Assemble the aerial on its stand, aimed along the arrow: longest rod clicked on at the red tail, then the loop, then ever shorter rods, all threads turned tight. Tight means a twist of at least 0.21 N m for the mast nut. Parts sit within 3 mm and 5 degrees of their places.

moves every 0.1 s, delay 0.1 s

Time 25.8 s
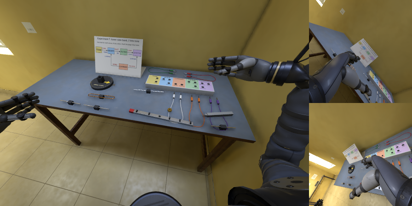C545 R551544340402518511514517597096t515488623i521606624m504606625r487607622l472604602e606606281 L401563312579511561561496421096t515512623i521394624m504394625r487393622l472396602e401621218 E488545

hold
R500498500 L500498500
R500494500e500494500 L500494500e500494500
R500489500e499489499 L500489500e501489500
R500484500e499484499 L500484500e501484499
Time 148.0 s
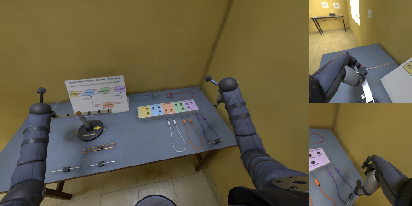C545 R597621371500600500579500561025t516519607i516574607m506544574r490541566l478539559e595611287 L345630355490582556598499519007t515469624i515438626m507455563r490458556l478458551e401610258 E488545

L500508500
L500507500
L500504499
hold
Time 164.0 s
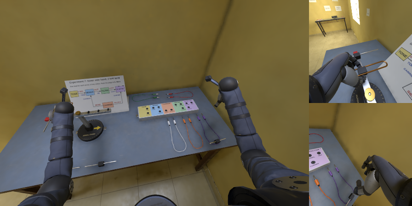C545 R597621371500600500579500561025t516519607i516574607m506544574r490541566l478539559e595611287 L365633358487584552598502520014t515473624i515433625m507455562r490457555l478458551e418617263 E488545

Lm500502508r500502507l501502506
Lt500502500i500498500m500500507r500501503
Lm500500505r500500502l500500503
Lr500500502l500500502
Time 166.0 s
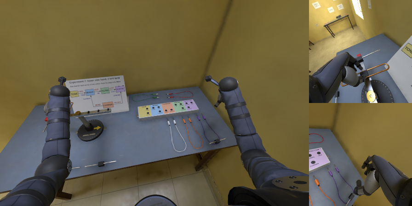C545 R597621371500600500579500561025t516519607i516574607m506544574r490541566l478539559e595611287 L364625358493595530597500523006t515469624i516439626m507457574r490460566l479461559e415606276 E488545

L500501500t499496500i500506500
L500504500t499496500i500506500
L500506500t500496500i501506499
L499506500t500496500
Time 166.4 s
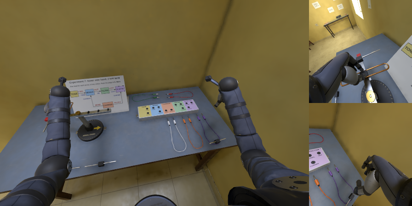C545 R597621371499600500579500561025t516519607i516574607m506544574r490541566l478539559e595611287 L364626358493595530597500523000t515465624i516445626m507457574r490460566l479461559e415606276 E488545

L498506500t500495500
L499507499499500499500t500497499i500503499
L499510499t501491497i501508498m500500498r500499499l500500499
L499514500498500498500t501491496i501509497m500500497r500500498l500499498
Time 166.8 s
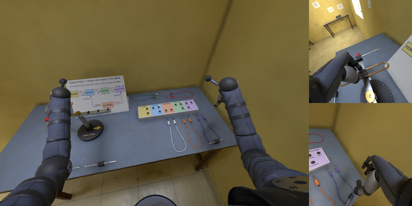C545 R597621371499600500579500561025t516519607i516574607m506544574r490541566l478539559e594611287 L363628359493595530597500523000t515463625i517449625m507457574r490460566l479461559e415606276 E488545

L500517500t501489496i501510496m500500497r500500497
L500519500497500498500t501488496i502510496m500500497r500500497l501500497
L500522500
L500523500t501485495i502511495m500500497r500499498l500500498
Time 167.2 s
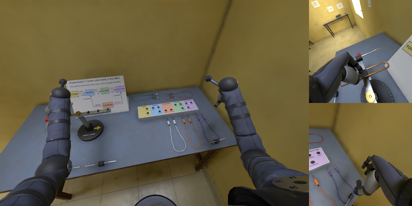C545 R597621372499600501579500561025t516519607i516574607m506544574r490541566l478539559e594611288 L362628359494595529597499523000t515464624i517452625m507457570r490460562l479461556e414606278 E488545

L501523501497501498500t501484494i502512494r500499498
Lt501483494i502513494m500499498l500499499
Lt500482493i501514493m500499498r499499498l500499498
L500522501497500498500
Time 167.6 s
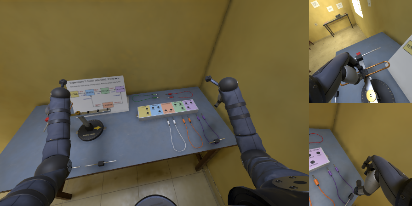C545 R597621372499600501579500561025t516519607i516574607m506544574r490541566l478539559e593611288 L362629359494595529597499523000t518463624i520453624m507456568r490459561l479460555e414606278 E488545

Lt502481493i503515493m500500498
L500519501r500500499
L500506501t501486495i501509496m500500501r500500501l501500501
L501493501497501498500t500495499i499497500m500501505r500500503l501502503
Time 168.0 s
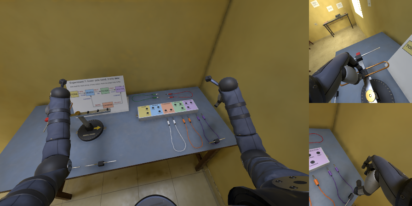C545 R597621372499600501579500561025t516519607i516574607m506544574r490541566l478539559e594611288 L363628359495596529597499523000t515463624i518454624m507456566r490458559l478459553e414605278 E488545

L503484499500506499500t500509500i497481501m500500506r500500504l501502504
L506480496502512499500t500516500i498475501m500500506r500501503l501502503
L512488489503516498500t500516501i498479501m500500504r500500502l500500502
L517495485504518498500r500500502l500500502e495519474
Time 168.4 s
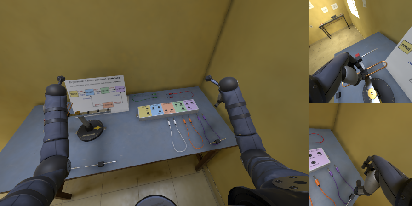C545 R597621371500600500579500561025t516519607i516574607m506544574r490541566l478539559e595611286 L366622357501596529599496511012t515472624i516434625m507456572r490459563l479462557e414608273 E488545

L520503483504519498500r500500502
L521507481503519498500i499499500
L522510479503518498500r500501501l500500501
L524512477504518498500r500501501
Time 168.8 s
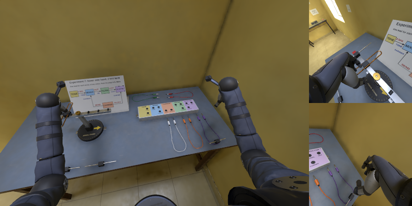C545 R597621371500600500579500561025t516519607i516574607m506544574r490541566l478539559e595611286 L376624349512594533598494482021t515478625i515428626m507457574r490459565l479461559e414618259 E488545

L524515475504518498500
L523518474504518497500
L522522474503519497500
L521524474503519498500
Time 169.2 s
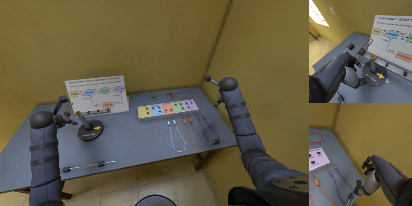C545 R597621371499600500579500561025t516519607i516574607m506544574r490541566l478539559e594611287 L385630340523591533590493458021t515478625i515428625m507457574r490460566l478461560e415624245 E488545

L521525474504518497500
L520526473504518497500
L519528473504518498500
L519529473503519498500
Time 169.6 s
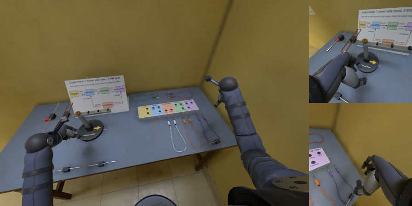C545 R597621371499600500579500561025t516519607i516574607m506544574r490541566l478539559e595611287 L395641328535589530575493434021t515478625i515428625m507457574r490460566l478461560e417628225 E488545

L519530473503519497500
L518530473504518497500
L518530474504518497500
L519530474503518497500
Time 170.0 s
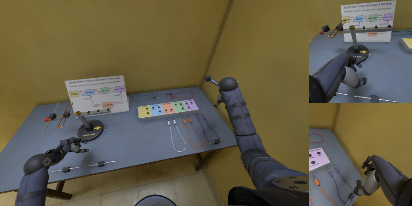C545 R597621371499600500579500561025t516519607i516574607m506544574r490541566l478539559e595611287 L405654316545586523552495415021t515478625i515428625m507457574r490460566l478461560e416627208 E488545

L519528475503518497500
L518525477503517498500
L515520482503513498500
L511514487502509498500
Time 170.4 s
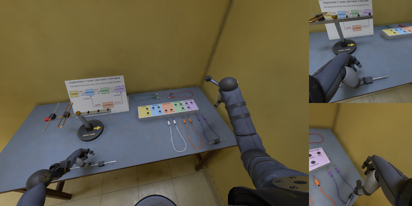C545 R597621371499600500579500561025t516519607i516574607m506544574r490541566l478539559e595611287 L413666305554583514527498404021t515478625i515428625m507457574r490460566l478461560e413622198 E488545

L506507493501505499500
L503502497500502500500
L501501499500501500500
hold
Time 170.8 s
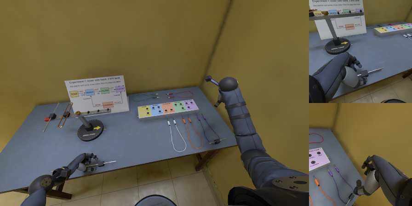C545 R597621371499600500579500561025t516519607i516574607m506544574r490541566l478539559e595611287 L417670301556582511519500402021t515478625i515428625m507457574r490460566l478461560e413622195 E488545

hold
hold
L503506503
L506513505500501500500
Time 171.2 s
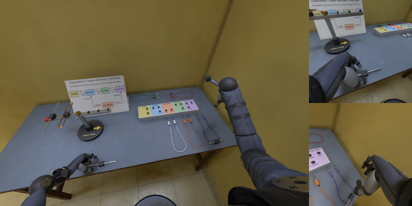C545 R597621371500600500579500561025t516519607i516574607m506544574r490541566l478539559e595611287 L417670301556582511518500402021t515478625i515428625m507457574r490460566l478461560e413622195 E488545

L506517506
L505519505
L503518503
L501515501
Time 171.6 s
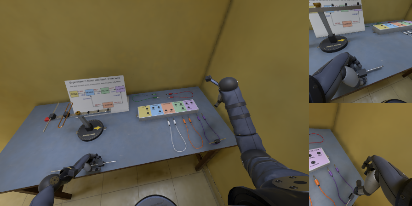C545 R597621371500600500579500561025t516519607i516574607m506544574r490541566l478539559e595611286 L419679303556582510517500402021t515478625i515428625m507457574r490460566l478461560e415624199 E488545

L500509500
hold
hold
Lt500495500i500505500
Lt500494500
